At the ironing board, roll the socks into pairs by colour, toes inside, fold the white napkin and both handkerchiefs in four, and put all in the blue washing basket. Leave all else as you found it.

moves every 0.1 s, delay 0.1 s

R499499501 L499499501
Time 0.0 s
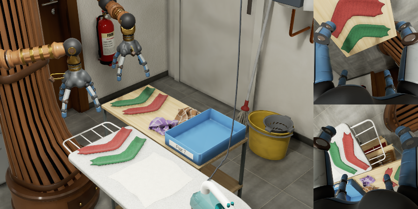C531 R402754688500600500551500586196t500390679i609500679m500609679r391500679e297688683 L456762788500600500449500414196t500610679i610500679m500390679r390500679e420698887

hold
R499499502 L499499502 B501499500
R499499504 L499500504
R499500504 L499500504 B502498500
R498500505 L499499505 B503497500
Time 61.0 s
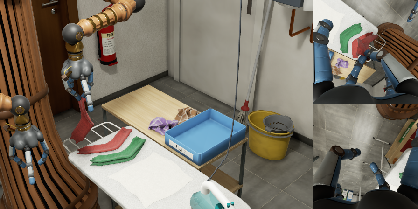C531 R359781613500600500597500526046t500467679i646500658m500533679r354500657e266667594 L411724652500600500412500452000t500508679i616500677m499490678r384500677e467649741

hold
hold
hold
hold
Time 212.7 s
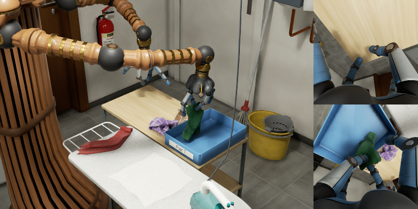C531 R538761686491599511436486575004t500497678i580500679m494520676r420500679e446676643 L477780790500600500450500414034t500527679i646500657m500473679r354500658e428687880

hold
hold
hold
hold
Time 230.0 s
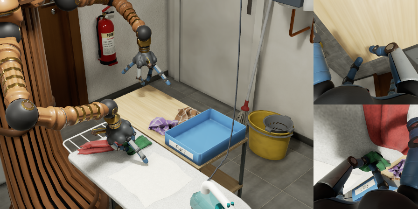C531 R455798659518595525569469565003t500500676i628500670m500522677r372500670e379691570 L476780790500600500450500414034t500527679i646500657m500473679r354500658e428688880

R503486504490499509500i493500504r506500504 L499499500
R505485505490499510500r506500504
R506485507489498511500i495500503r507500504
R507485508488497511500i494500503r507500503e550478527
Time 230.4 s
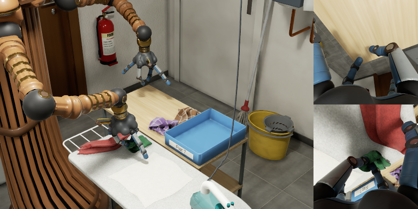C531 R457792660504599512571489569003t500500676i620500674m500522677r378500674e397683576 L477780790500600500450500414034t500527679i646500657m500473679r354500658e428687880

R507486509488498511500e548482531
R508488509488499511500e545486534
R508491510489498511500e543491538
R508494509489497511500e539492538
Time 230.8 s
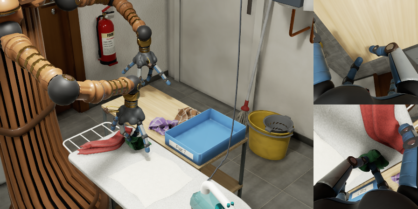C531 R460787663487599494569513571003t500499677i616500677m500521676r385500677e416676590 L477780790500600500450500414034t500527679i646500657m500473679r354500658e428687880

R506496508490498509500e532496535
R504498506492499506500
R501499503496499503500
hold
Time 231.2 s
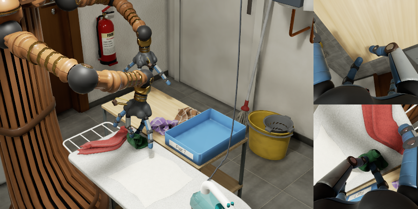C531 R463785666476595481564530570002t500499677i615500677m500521676r385500677e426675601 L477780790500600500450500414034t500527679i646500657m500473679r354500658e428687880

hold
hold
hold
hold
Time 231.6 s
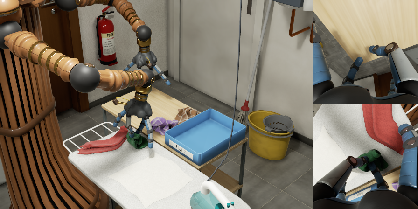C531 R463785666475595481564531570002t500499677i615500677m500521676r385500677e426675601 L476780790500600500450500414034t500527679i646500657m500473679r354500658e428687880

R500500499
hold
hold
Ri496500501r504500501
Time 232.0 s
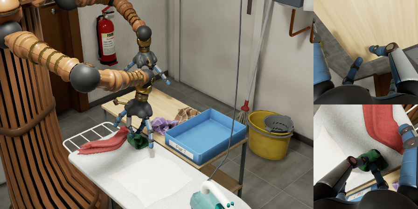C531 R463785666476595481564531570002t500499677i615500677m500521676r385500677e426675601 L477780790500600500450500414034t500527679i646500657m500473679r354500658e428687880

Ri493500502r508500503
Ri492500503r509500503
Ri492500502r509500503
Ri493500502
Ri494500501r505500501
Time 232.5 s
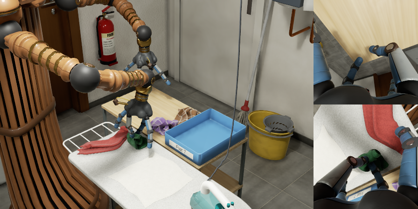C531 R463785666476595481564531570002t500499677i606500680m500521676r395500680e426675601 L477780790500600500450500414034t500527679i646500657m500473679r354500658e428687880

Ri494500501r504500500
Rr504500500
Ri495500500r504500500
Ri495500500r505500500
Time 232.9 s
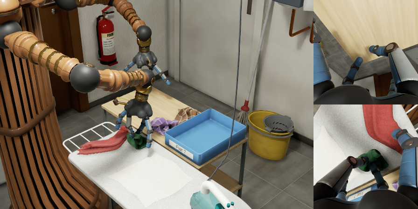C531 R463785666476595481564531570002t500499677i599500681m500521676r401500681e426675601 L477780790500600500450500414034t500527679i646500657m500473679r354500658e428687880

Ri495500500r505500500
Ri495500500r505500500
Ri495500500r505500500
R499496501i495500500r505500500
R501491502500500499500i495500500r505500500
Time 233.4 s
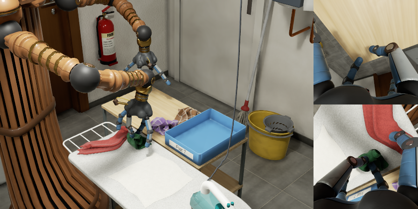C531 R463785666476595481564531570002t500499677i592500681m500521676r408500681e426675601 L477780790500600500450500414034t500527679i646500657m500473679r354500658e428687880

R504483503500499498500i495500500r505500500
R506476504500498497500i495500499r504500499
R508472505500497497500i496500499r504500499
R511471506501495497500t500522484i496500499r504500499e504481502
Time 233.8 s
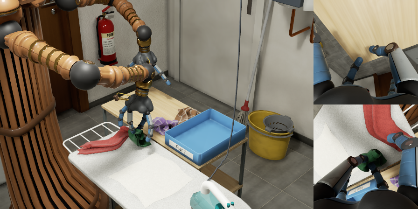C531 R466777668479596480563528572003t500497678i585500680m500519676r414500680e427670601 L477780790500600500450500414034t500527679i646500657m500473679r354500658e428687880

R513471506502493497500i496500499r505500499e505480504
R514472505502492497500i496500499
R514474505502492498500r503500499
R513477504502493498500
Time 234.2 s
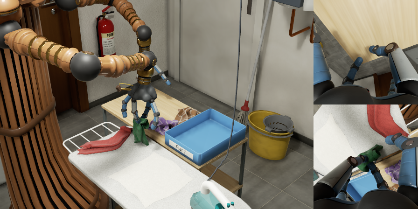C531 R473765671486597481556524579003t500497678i580500679m500519676r419500679e428662601 L477780790500600500450500414034t500527679i646500657m500473679r354500658e428687880

R510483502502495498500
R506490501501497499500
R502496500500498499500
hold
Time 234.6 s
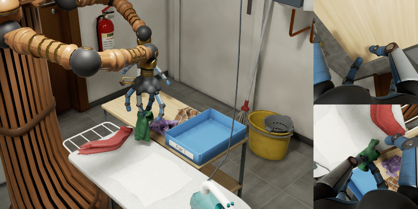C531 R477758672489598482551521583003t500498678i580500679m499520676r420500679e428660602 L477780790500600500450500414034t500527679i646500657m500473679r354500658e428687880

hold
hold
hold
R498499499
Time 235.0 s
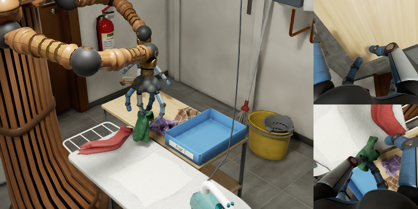C531 R477758672489598482551521584003t500498678i580500679m499520676r420500679e428660602 L477780790500600500450500414034t500527679i646500657m500473679r354500658e428687880

hold
hold
R498499499
hold
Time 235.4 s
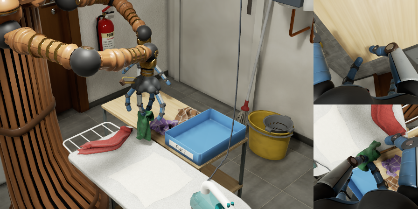C531 R477758672489598482551521584003t500498678i580500679m499520676r420500679e428659601 L477780790500600500450500414034t500527679i646500657m500473679r354500658e428687880

hold
hold
hold
hold
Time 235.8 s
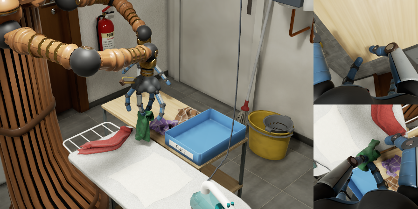C531 R477758672489598482551521584003t500498678i580500679m499520676r420500679e428659601 L477780790500600500450500414034t500527679i646500657m500473679r354500658e428687880

hold
hold
hold
hold
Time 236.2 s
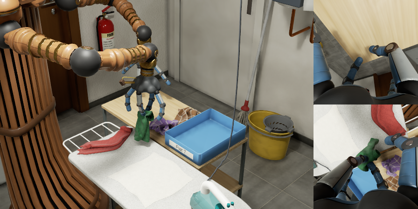C531 R477758672489598482551521584003t500498678i580500679m499520676r420500679e428659601 L477780790500600500450500414034t500527679i646500657m500473679r354500658e428687880

hold
hold
hold
hold
